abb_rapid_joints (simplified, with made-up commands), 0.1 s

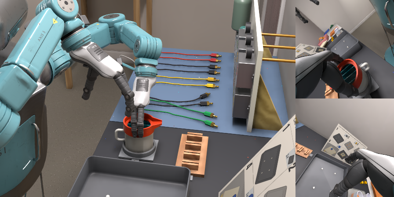R joints 131 2 -65 94 79 -115 87, 458 43 304, 0 0 -100, 100 0 0, 96, tips 15 -12 123, 21 106 124, 4 106 125. L joints -27 89 52 132 112 -63 -27, 400 276 93, 0 -1 -100, -41 91 -1, 85, tips 16 4 124, 21 -96 125, 4 -96 125. Torso joints 152. Base. Camera 935 -632 788, -42 76 -50, 87 49 0
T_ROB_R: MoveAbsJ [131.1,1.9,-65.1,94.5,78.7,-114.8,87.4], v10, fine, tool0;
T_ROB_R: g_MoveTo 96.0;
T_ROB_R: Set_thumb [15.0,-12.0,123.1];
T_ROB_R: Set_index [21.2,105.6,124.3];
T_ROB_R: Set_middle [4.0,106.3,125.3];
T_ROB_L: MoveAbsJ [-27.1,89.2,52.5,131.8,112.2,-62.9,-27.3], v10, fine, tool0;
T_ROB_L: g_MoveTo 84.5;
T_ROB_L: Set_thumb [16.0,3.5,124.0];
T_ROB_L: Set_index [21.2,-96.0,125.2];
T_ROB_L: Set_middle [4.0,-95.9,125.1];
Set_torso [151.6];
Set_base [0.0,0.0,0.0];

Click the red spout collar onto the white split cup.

T_ROB_R: MoveAbsJ [131.3,1.8,-65.0,94.2,78.7,-114.9,87.3], v20, fine, tool0;
T_ROB_L: MoveAbsJ [-26.7,89.4,52.3,131.8,112.5,-63.6,-27.2], v30, fine, tool0;
T_ROB_L: g_MoveTo 69.5;
T_ROB_L: Set_thumb [16.2,-31.8,123.1];
T_ROB_L: Set_index [20.3,-74.6,126.2];
T_ROB_L: Set_middle [4.7,-85.4,125.2];
Set_base [0.2,0.0,0.0];
